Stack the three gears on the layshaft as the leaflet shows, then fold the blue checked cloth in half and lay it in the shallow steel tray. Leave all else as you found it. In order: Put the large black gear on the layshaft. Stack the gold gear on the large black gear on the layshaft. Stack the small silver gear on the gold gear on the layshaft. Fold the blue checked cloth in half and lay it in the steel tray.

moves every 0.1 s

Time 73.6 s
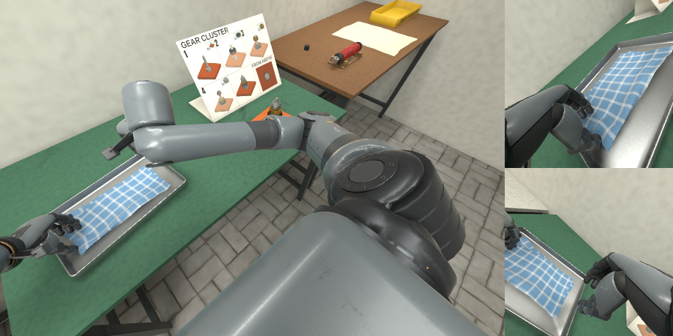C553 R435596335493600505421491561032t517522623i526571625m506571624r485572621e541582339 L387631293507599508543504410042t517482623i526424625m506424624r485424621e386533195

L500509500
L500505500
L500505499
Lm500499501
hold
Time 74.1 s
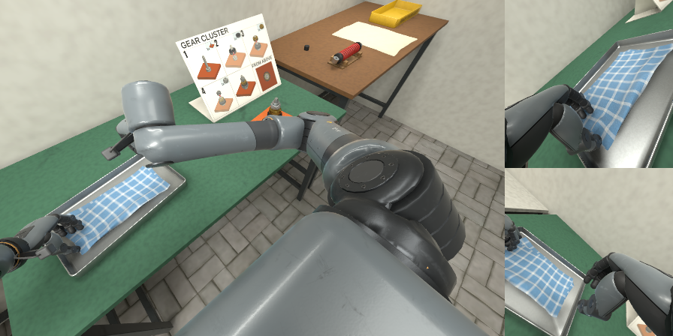C553 R435596335493600505421491561032t517522623i526571625m506571624r485572621e540582339 L387632293507599508543505410042t517483623i526424625m506425624r485424621e385534196

hold
L501504497t500499501
L502503495t500502501i500497500m500495501r500497500
L502503496t500506501i501495500m500493501r500495500
L502503498t499505500i500498500m500496500r500498500
